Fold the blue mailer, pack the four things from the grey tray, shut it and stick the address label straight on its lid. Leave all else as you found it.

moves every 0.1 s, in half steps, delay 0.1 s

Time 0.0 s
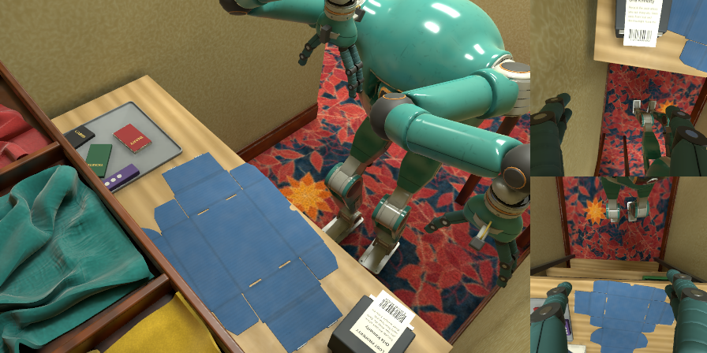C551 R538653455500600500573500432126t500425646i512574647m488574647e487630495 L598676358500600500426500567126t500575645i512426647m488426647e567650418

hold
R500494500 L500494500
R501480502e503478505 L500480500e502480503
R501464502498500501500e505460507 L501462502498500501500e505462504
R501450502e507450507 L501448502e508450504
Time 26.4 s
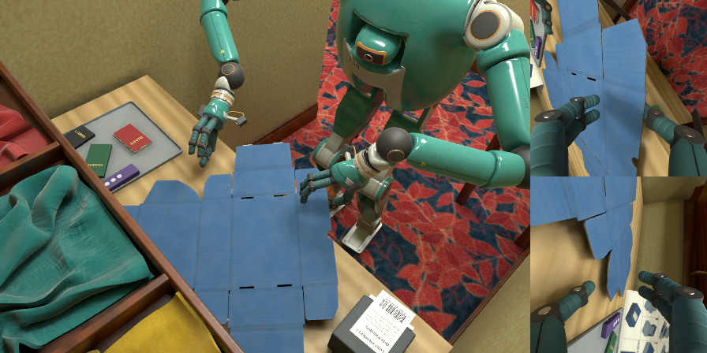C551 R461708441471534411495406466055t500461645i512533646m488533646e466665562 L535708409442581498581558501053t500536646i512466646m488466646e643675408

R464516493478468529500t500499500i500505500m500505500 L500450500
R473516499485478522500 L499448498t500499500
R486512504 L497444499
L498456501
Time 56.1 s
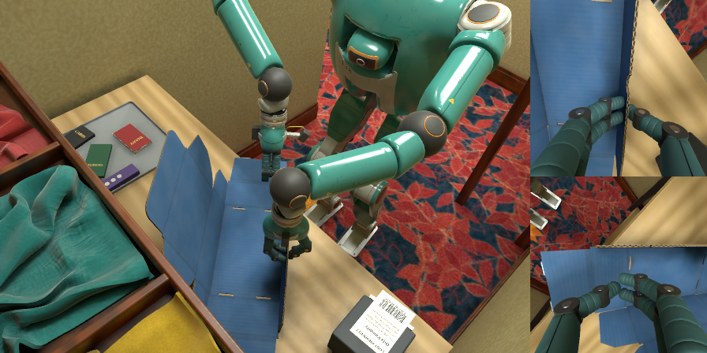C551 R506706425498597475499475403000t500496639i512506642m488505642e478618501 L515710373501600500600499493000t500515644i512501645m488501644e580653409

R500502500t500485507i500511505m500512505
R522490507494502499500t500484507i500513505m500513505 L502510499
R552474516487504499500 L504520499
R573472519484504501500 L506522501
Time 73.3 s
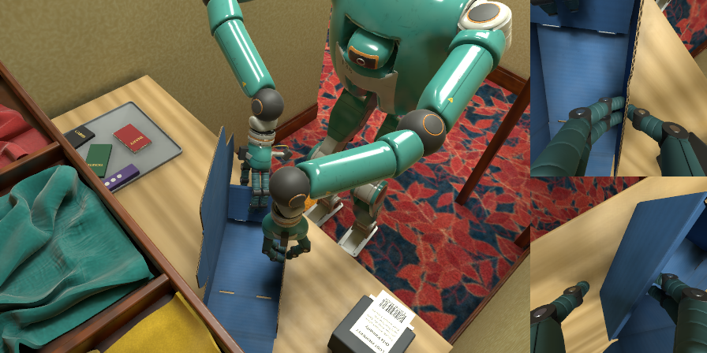C551 R494716416484591463532469411081t500450646i512548647m488548647e477632500 L515710373500600499600500493000t500515643i512502644m488501644e580653409

R499508498506514494500m500495500
R497510499506514494500t500502500m500495500
R499510498506514494500i500499500m500495500e509502489
R498510497506516494500t500502500i500499500m500499500
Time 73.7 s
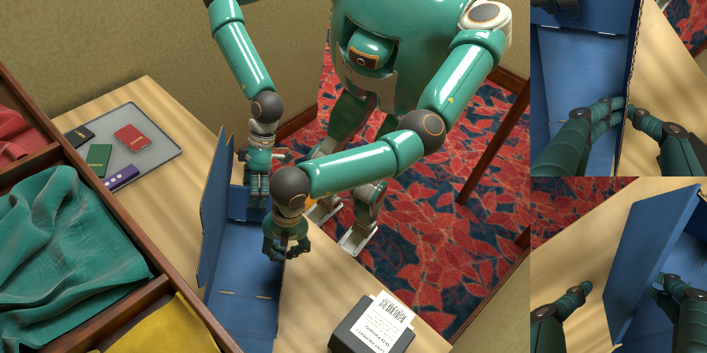C551 R495717416485593467523471407075t500455646i512551646m488543647e478633499 L515710373500600499600500493000t500515643i512502644m488500644e580653409

R498510497506516494500t500504500
R497510499506514494500
R499510498504514492500t500504500m500499500
R499510498504516492500t500504500m500499500
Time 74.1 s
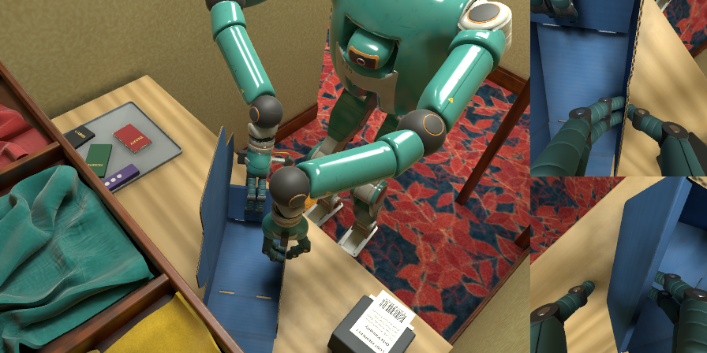C551 R495718416486595472511473404072t500458646i512551646m488544646e479634497 L515710373500600499600500493000t500515643i512502644m488501644e580653409

R499510498507516493500t500504500m500499500
R499510498507514493500t500505499m500499500
R501510497504514492500t500505499m500499500
R499510498504514492500t500505500
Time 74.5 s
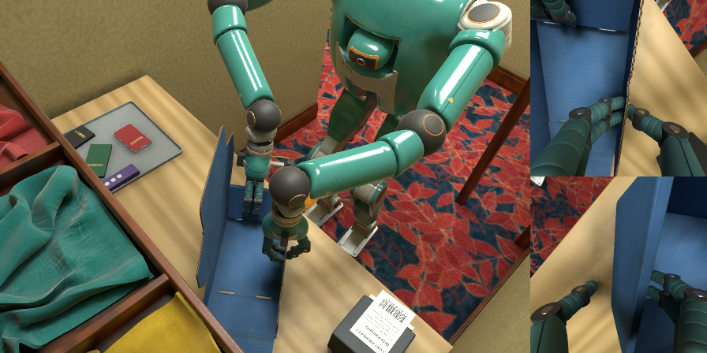C551 R495720416488597477499476403069t500463646i512551646m488546646e481637495 L515710373500600499600500493000t500515643i512502644m488500644e580653409

R499508498504510495500t500504500m500499500
Rt500504500
R498504501t500504500
R499504503t500504500
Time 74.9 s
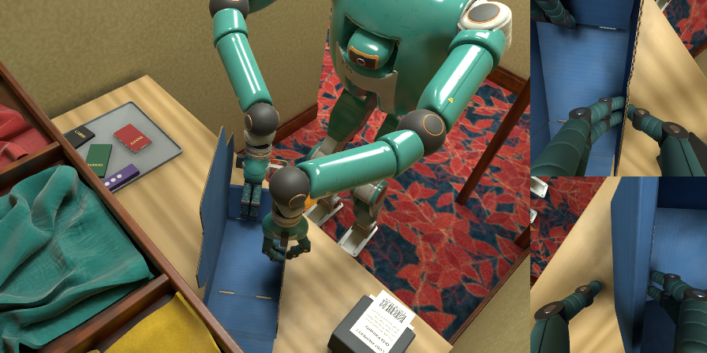C551 R495721416490597479491479403064t500468645i512551646m488547646e481638495 L515710373500600499600500493000t500515643i512502644m488501644e580653409

R499504503t500504500m500499500
Rt500504500
R499504503t500504500
Rt500504500
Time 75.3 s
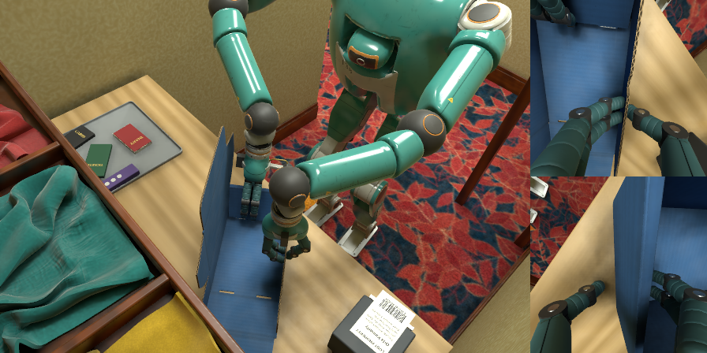C551 R495721417490597479491478403060t500473645i512551646m488548646e481638495 L515710373500600499600500493000t500515643i512502644m488501644e580653409

R499504503t500504501m500498501
Rt500504501
R498502501t500504500m500499500
R498504501t500506500m500499500
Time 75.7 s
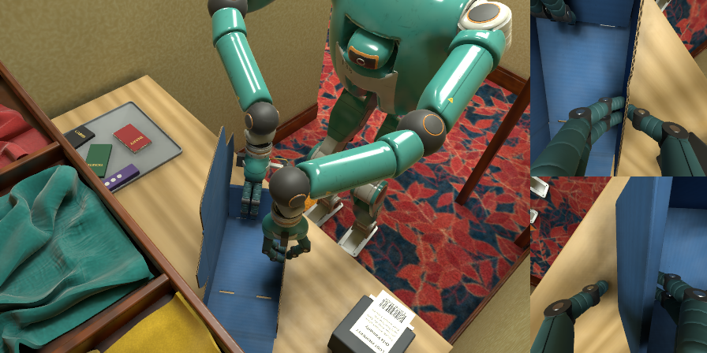C551 R495721418490597479491479403056t500478646i512551646m488549646e481638496 L515710373500600499600500493000t500515643i512502644m488501644e580653409

R499504503t500506499
R499504503t500505500
Rt500505500
R499502503t500504500
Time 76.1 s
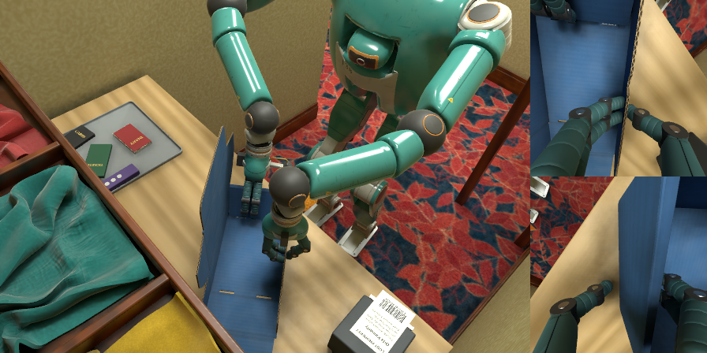C551 R495722418490597479491479403050t500484645i512552646m488550646e480638496 L515710373500600499600500493000t500515643i512502644m488501644e580653409

Rt500505500
Rt500505500
Rt500505500m500499500
Rt500505500
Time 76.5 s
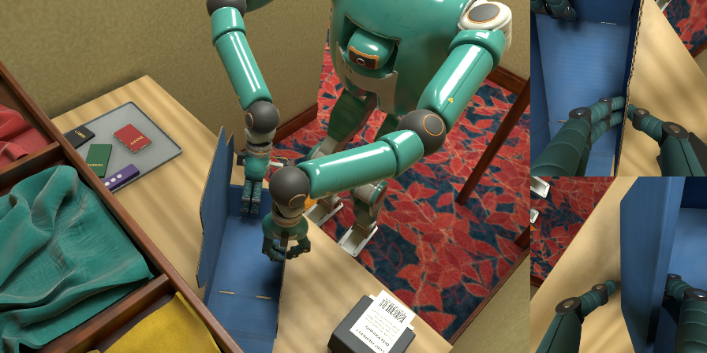C551 R495722419490597480491479403045t500489645i512552646m488550646e480638496 L515710373500600499600500493000t500515643i512502644m488501644e580653409

Rt500501499i500497500m500497500
Rt500507496i500491500m500491500
Rt500515491i500483500m500483500
Rt500522486i500475499m500475498
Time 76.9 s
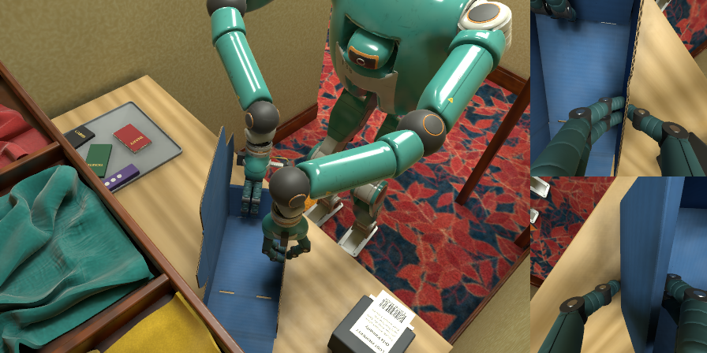C551 R495722419490597480491479403039t500494644i512551646m488549646e480638496 L515710373500600499600500493000t500515643i512502644m488501644e580653409

Rt500517489
Rt500519489i500481497m500480497
hold
Rt500520489i500482497
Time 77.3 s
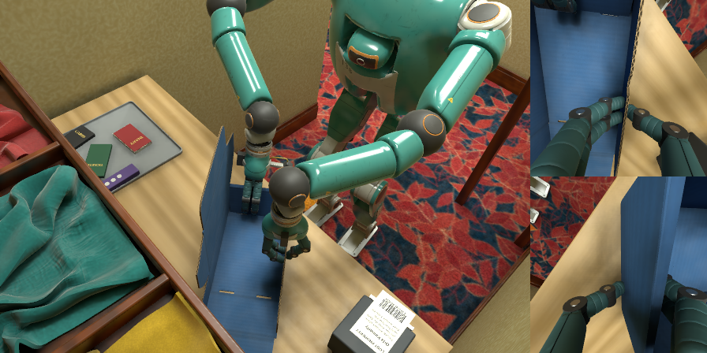C551 R495722419490597480491479403021t500501641i512540647m488539646e480638496 L515710373500600499600500493000t500515643i512502644m488501644e580653409

hold
hold
hold
hold
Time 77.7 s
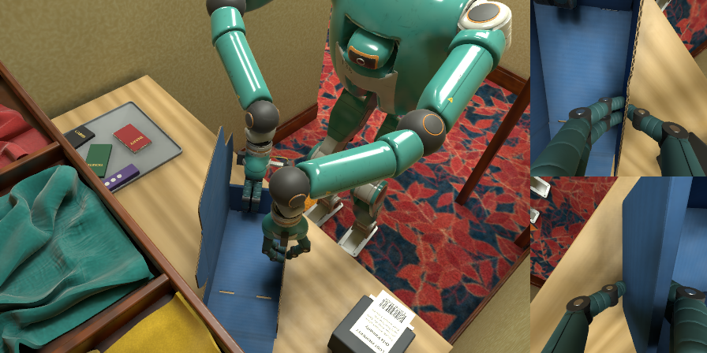C551 R495722419490597480491479403015t500503641i512536646m488535646e480638497 L515710373500600499600500493000t500515643i512502644m488500644e580653409

R498498497
hold
R499498498t500519488i500484497m500483497
hold
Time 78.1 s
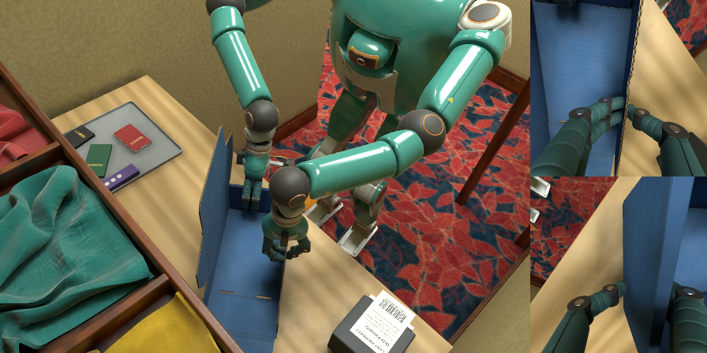C551 R495722420490597480491479403013t500504641i512535646m488534646e479637497 L515710373500600499600500493000t500515643i512502644m488501644e580653409

R500498500
hold
R501498497i500485497m500484496
hold
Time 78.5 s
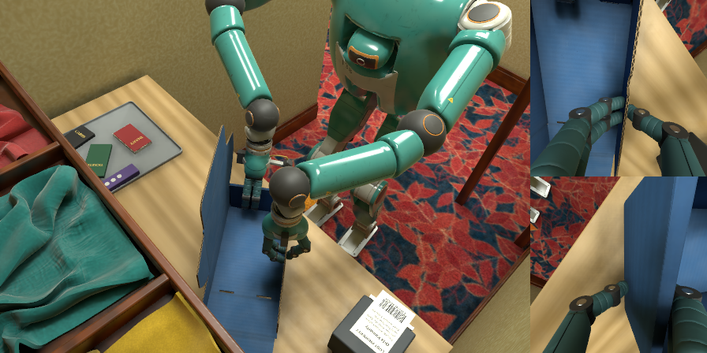C551 R495721420490597480491479403008t500506641i512532646m488531646e479637497 L515710373500600499600500493000t500515643i512502644m488501644e580653409

hold
Rt500517488
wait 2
R501504497m500487498
R501508497
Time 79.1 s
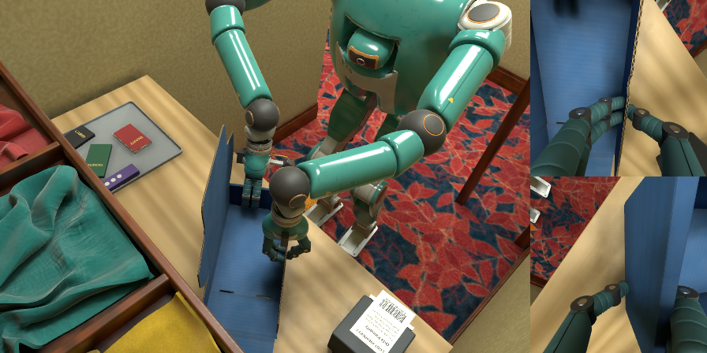C551 R495721420490597480491479403004t500507641i512528645m488528645e479637497 L515710373500600499600500493000t500515643i512502644m488501644e580653409

R499510498
R500510500
R500512500e503498498
R501514502
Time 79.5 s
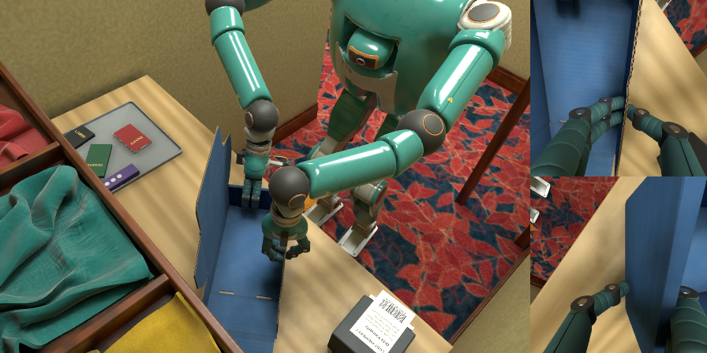C551 R495722420490597479491479403004t500508641i512528645m488528646e479638497 L515710373500600499600500493000t500515643i512502644m488500644e580653409

R501518502i500488497m500487496
R501520502
R502524503
R502526503t500515490
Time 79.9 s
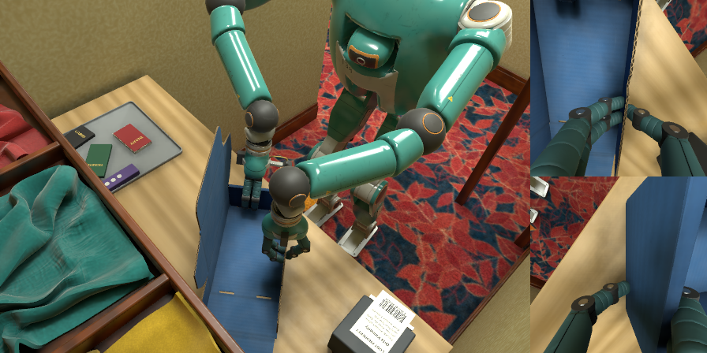C551 R495723420490597479491478403003t500508641i512528645m488528645e479637497 L515710373500600499600500493000t500515643i512502644m488500644e579653410

hold
Ri500485497m500484497
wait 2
R501518502t500508495i500492499m500492499 L500518500t500489496i500509496m500509496
R500510500t500499500i500499500m500499500 L498516501t500501500i500501500m500501500
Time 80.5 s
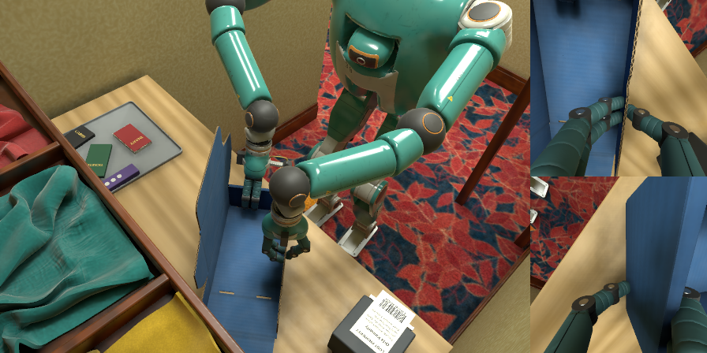C551 R495723420490597479490478403003t500508641i512529645m488528645e479637497 L515710373500600499600500493000t500515643i512502644m488500644e579653410

R500502500t500498500i500501500m500501500 L498512501500500500500t500501500i500499500m500499500
R499492498t500498500i500503500m500503500 L498510501t500502500i500497500m500497500
R498474494t500497500i500504500m500504500 L497500499t500502500i500496500m500496500
R499456488t500487501i500508500m500508500 L496494501t500508501i500486501m500486501
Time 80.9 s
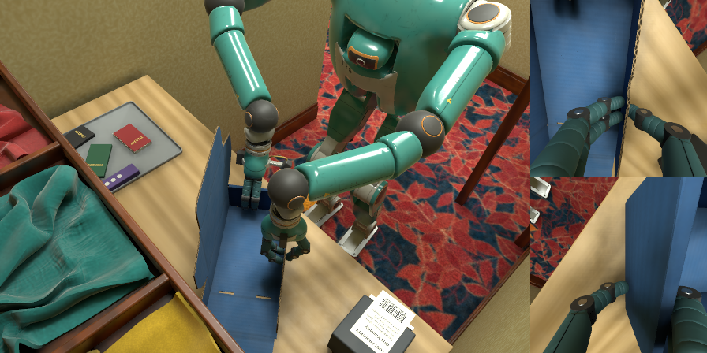C551 R495721420490597480491479403009t500505642i512531645m488531645e479637497 L514711373500600499600500494002t500518644i512500645m488498644e580654410

R503442493t500463503i500517501m500516501 Lt500516501i500478501m500478501
R508436502500502500500t500458502i500518501m500518501 Li500478502m500479502
R512432507499504498500t500469502i500512501m500512501e495454511 Lt500507501
R513436513497506495500t500486500i500503500m500504500e489456517 Lt500499501i500492501m500493501
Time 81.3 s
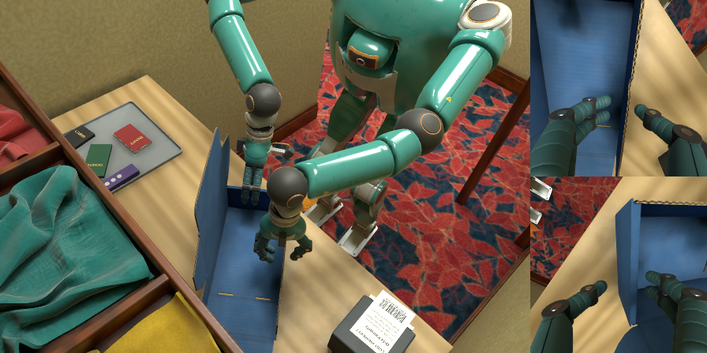C551 R496708419490597479490478403061t500469645i512547646m488546647e479631498 L514710373500600499600500493036t500532645i512479646m488478646e579653410

R509460525490518485500i500497500m500497500e471476536 Lt500495500
R506490534483530475500i500495500m500495500e455500556 L501504504t500496500
R501502538480536470500i500494500m500493500e452508565 L502510525500502500500
R500504536480536470500i500493500m500493500e456510567 L506520549499504498500
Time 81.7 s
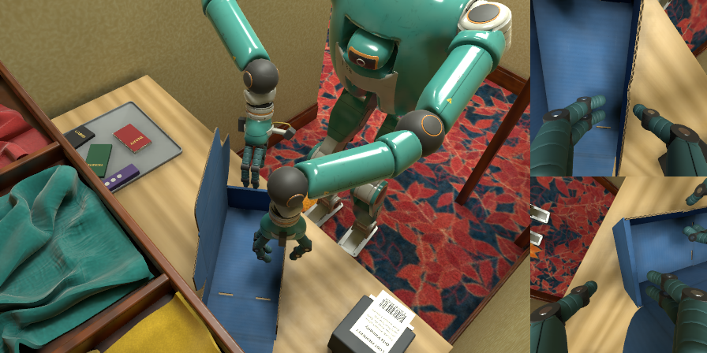C551 R498701424498596471471471409067t500462645i512546646m488545647e473625506 L514710374500600499600500493037t500528645i512474647m488474647e579653410

R499506539480536470500i500493500m500493500e458514571 L509526561501504497500
R497504538480536470500e460514577 L508524559501504497500
R492504539479536468500e466518575 L506526560501504497500
R487504538480536470500m500499500 L506526556502504496500
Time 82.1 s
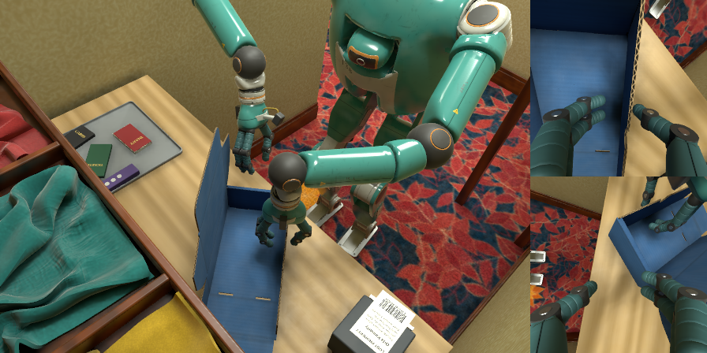C551 R498701432509589455441468426060t500462645i512539646m488538647e464627521 L515715386501600498599498490037t500528645i512474647m488474647e586660408

R480502535478536471500 L503526534
R473502532478536471500 L503532512
R467500526480536470500 L501534502
R459498522480538470500 L500532500
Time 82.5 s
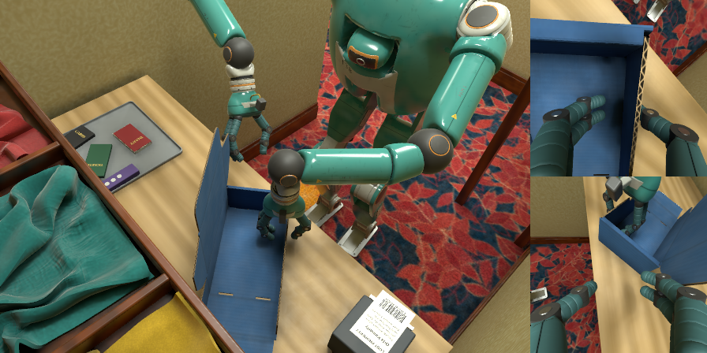C551 R493701439512578438417473451060t500462645i512538646m488538647e458632538 L516721392503600499599497489036t500528645i512474646m488474646e587665409

R452496518478536471500 L502528499i500498501
R444494510477536469500 L504526499m500496501
R440492504478538471500 Li500495502m500495502
R438492500480538470500 Li500494503m500494503
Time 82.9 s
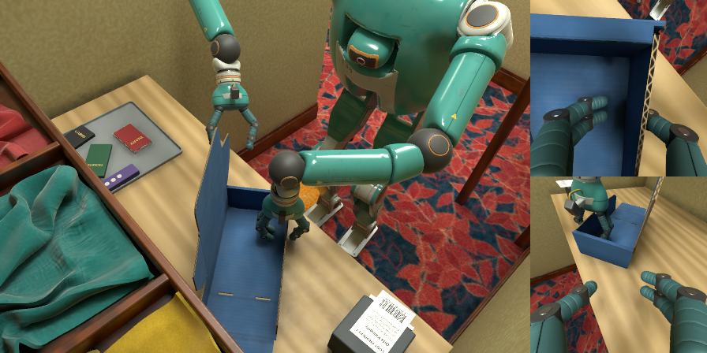C551 R483699443508564424403488479060t500462645i512538646m488538647e456639553 L515722393501600499599499489033t500528645i512478645m488478645e587666409

R438490498478536471500 Li500493503m500493503
R439488495478536471500e507546536 Li500492503m500492503
R441490494478538471500e509552532 Li500491503m500491503
R446492495480536473500e514564529 Li500491504m500491504
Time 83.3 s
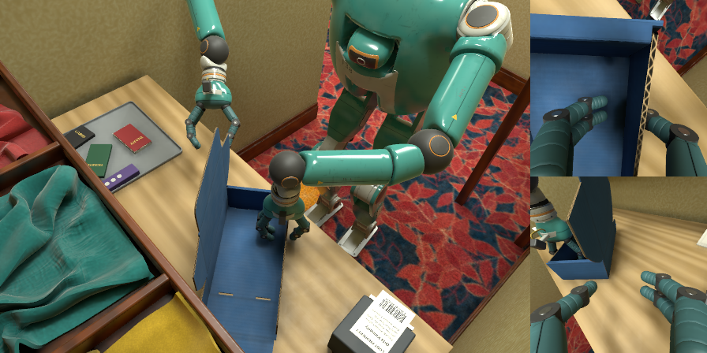C551 R469696442498550414401508507060t500462645i512538646m488538647e457648563 L515722393500600499599499489034t500528645i512477645m488477645e588666409

R467496498486522483500e512548518 Li500490504m500490504
Re506522508 Li500490504m500490504
R498500497 Li500489504m500489504
Li500489504m500489504
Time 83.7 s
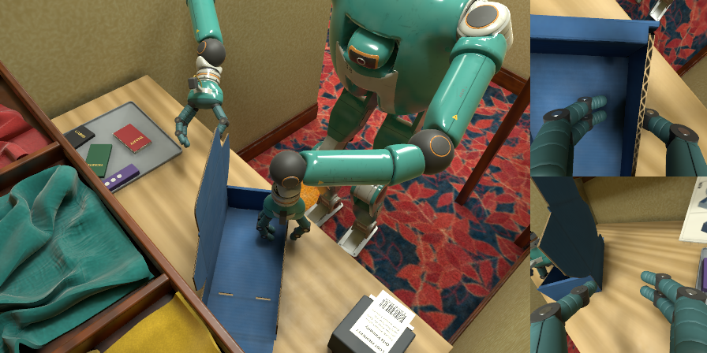C551 R464695442491543410404520519060t500462645i512538646m488538647e459657567 L516722393500600499599499489035t500528645i512476646m488476646e588666409

R498500494 Li500488504m500488504
R502500474
R508498454 Li500487503m500487503
R512498446502498499500 Li500487503
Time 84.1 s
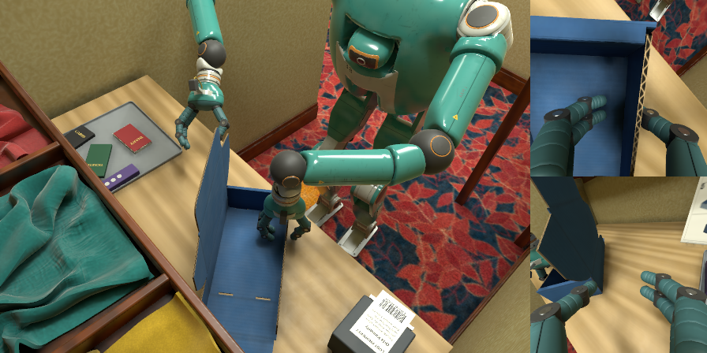C551 R464695439491543410404520519060t500462645i512538646m488538647e459658565 L516721393500600499599499489035t500528645i512476646m488476646e588666409

R513498451 Lm500487503
R520500468 Li500486503m500486503
R528500488
R531502496
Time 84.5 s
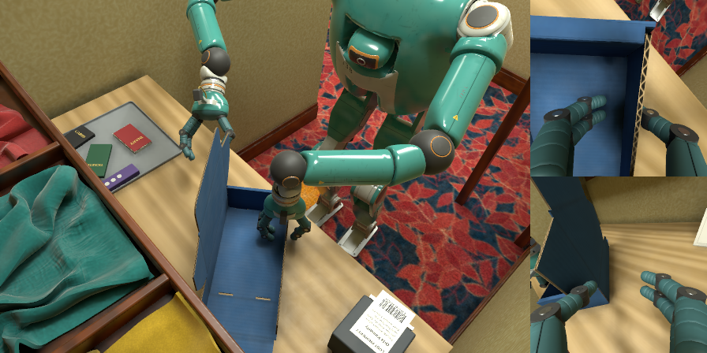C551 R469694431492544411404520518060t500462645i512538646m488538647e459661556 L516721393500600499599499488035t500528645i512475646m488475646e588666409

R533502495 Li500485503m500485503
R532504493
R532504491t500499501e513536491
R531506489t500498501 Li500485503m500484502
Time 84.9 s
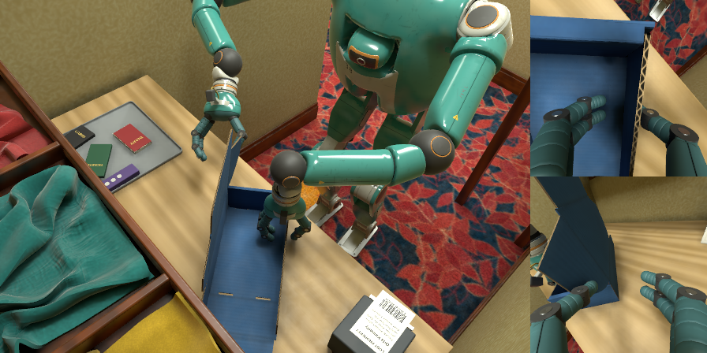C551 R476694430492544411404520518058t500463645i512538646m488538647e461665554 L516721392501600499599499489036t500528645i512475646m488475646e588666408

R532508486 Li500484503
R528510481t500495500
R526508478 Lm500485503
R524504475499500503500t500494500 Li500484503
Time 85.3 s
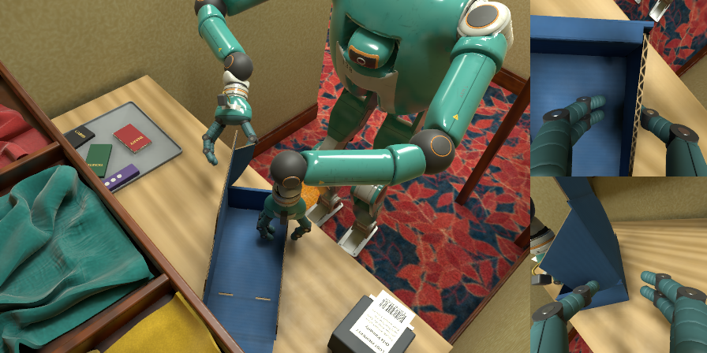C551 R482695428492544411404520519057t500464645i512538646m488538647e463672551 L516721392501600499599499489037t500528645i512474646m488473646e588666409

R521500470 L500528500499500496500
R517494460501498504500t500494501
R510488453501498509500t500494501 Li500484503
R499484455502500511500e501484454 Li500484503m500487503
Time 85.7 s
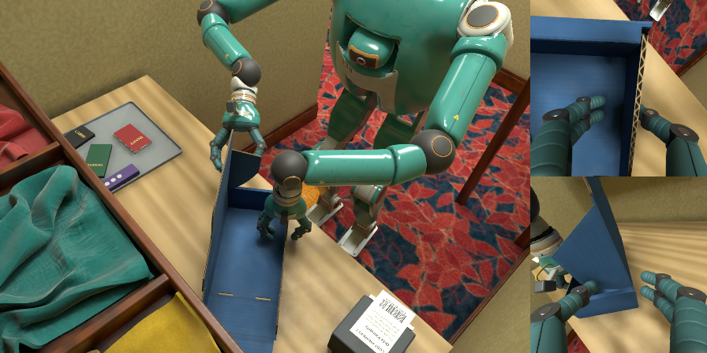C551 R487694421491543410403517518060t500461645i512538646m488538647e466675544 L516721392500600499599500488037t500528645i512474646m488472646e588666408

R485482459502500511500e496476462 Li500483503
R474480464501498509500t500499500e495474470
R470484465500498507500e495474477
R463486469500498507500t500501500 Lm500488503
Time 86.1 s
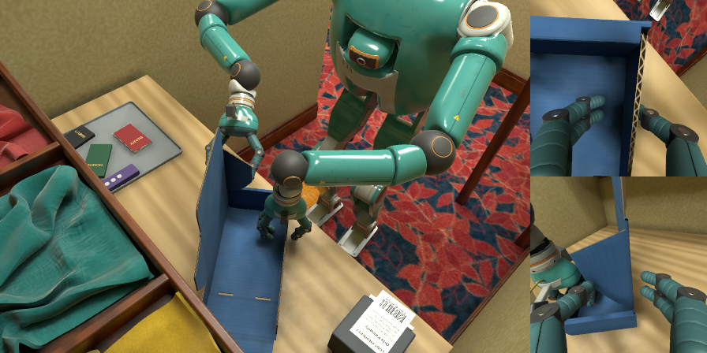C551 R484690413489543411402509517064t500457646i512538646m488538647e465670535 L516721392500600499599500488038t500528645i512474646m488472646e589666408

R458488473502496506500t500502500
R456494477501494504500t500503500 L498528501
R456498481 Li500483503
R471502488500498500500t500503499 Lm500489503
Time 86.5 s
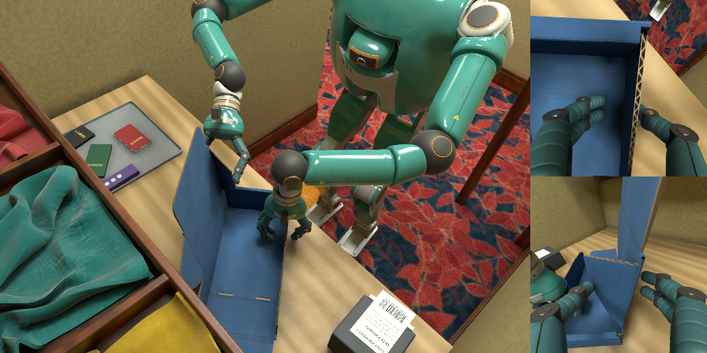C551 R476687408490543410401505513063t500458646i512538646m488538647e464664532 L516721392500600499599500488038t500528645i512474646m488472647e589666408

R487504494t500504499
Rt500504499
Rt500504500 Li500482503
Rt500504500
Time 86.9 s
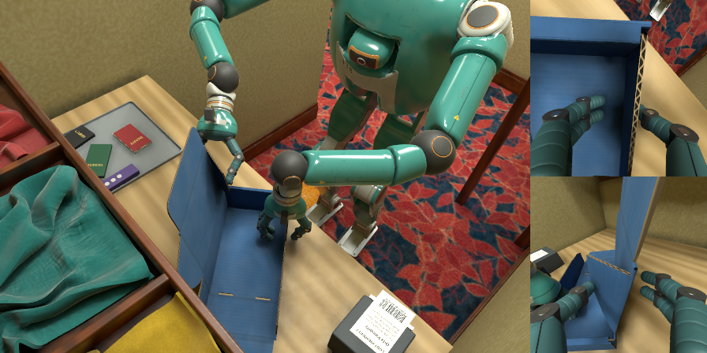C551 R473687407491543410401505512062t500460645i512538646m488538647e463663532 L516721392500600499599500488038t500528645i512474646m488472647e588666408

Rt500501500i500496500m500496500 Lm500490503
R496504501i500495500m500495500
Rt500499500i500495500m500495500
R497504499i500495500m500495500
